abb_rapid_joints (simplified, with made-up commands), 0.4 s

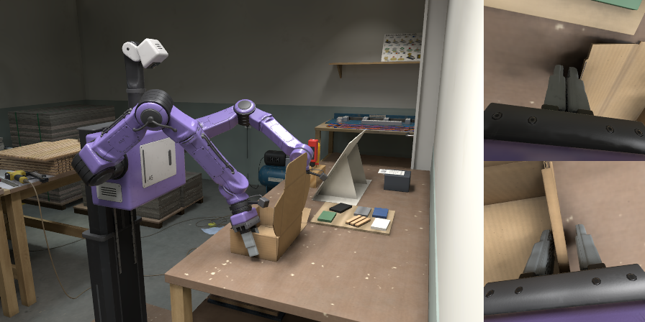R joints 132 0 32 105 89 44 75, 534 -84 29, 41 -13 -90, -1 -99 13, 32. L joints 123 46 34 89 100 71 3, 548 326 29, 0 -5 -100, -1 -100 5, 7. Torso joints 733. Base. Camera 972 -1110 574, -41 88 -23, 91 42 -1
T_ROB_R: MoveAbsJ [132.2,0.2,31.6,104.9,88.6,43.8,74.9], v10, fine, tool0;
T_ROB_R: g_MoveTo 32.3;
T_ROB_L: MoveAbsJ [122.6,45.7,34.2,88.6,99.6,71.2,3.3], v10, fine, tool0;
T_ROB_L: g_MoveTo 6.7;
Set_torso [732.7];
Set_base [0.0,0.0,0.0];

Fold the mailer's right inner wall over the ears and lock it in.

T_ROB_R: MoveAbsJ [132.0,-0.1,30.7,105.0,88.0,44.0,75.1], v20, fine, tool0;
T_ROB_L: MoveAbsJ [122.5,45.5,34.2,88.5,99.6,71.2,3.3], v10, fine, tool0;
T_ROB_L: g_MoveTo 8.4;
